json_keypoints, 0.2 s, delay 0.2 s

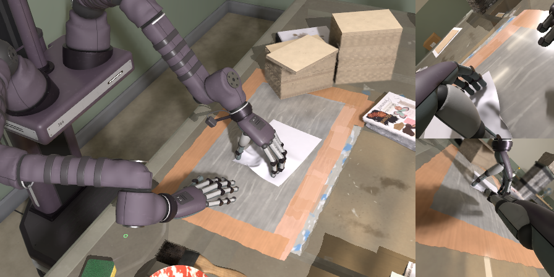R 689 -227 808, 9 24 -97, 32 91 26, 31, tips 61 118 83, 27 159 110, 5 170 116, -19 161 111, -41 133 100. L 742 13 814, 1 0 -100, -99 13 -1, 104, tips 15 17 140, 21 -101 141, 4 -102 140, -13 -98 136, -27 -100 121. Camera 1140 -850 1748, -40 63 -66, 87 49 -6
{"right": {"points": [677.8, -256.4, 923.8, 680.6, -250.5, 801.3, 696.8, -203.8, 814.6], "thumb": [60.9, 118.5, 83.0], "index": [27.3, 159.1, 109.6], "middle": [4.7, 170.2, 115.8], "ring": [-18.6, 161.3, 110.6], "little": [-40.9, 133.2, 100.0]}, "left": {"points": [740.8, 13.0, 933.9, 680.5, 20.8, 813.2, 803.7, 5.2, 814.5], "thumb": [15.1, 17.5, 139.6], "index": [21.1, -101.3, 140.6], "middle": [3.8, -102.1, 140.1], "ring": [-12.5, -97.6, 135.6], "little": [-27.4, -100.4, 120.7]}}

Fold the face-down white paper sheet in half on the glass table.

{"right": {"points": [677.7, -256.3, 923.9, 680.5, -250.4, 801.4, 696.7, -203.6, 814.7], "thumb": [61.0, 118.5, 83.1], "index": [27.9, 158.6, 110.0], "ring": [-18.6, 161.2, 110.7], "little": [-41.6, 136.1, 96.3]}, "left": {"points": [740.5, 13.2, 931.8, 684.0, 20.6, 811.4, 798.9, 6.0, 812.3], "thumb": [15.0, 12.8, 140.1], "index": [21.1, -98.7, 140.6], "middle": [3.8, -97.5, 140.1], "ring": [-12.5, -95.6, 135.6], "little": [-27.4, -97.3, 120.7]}}
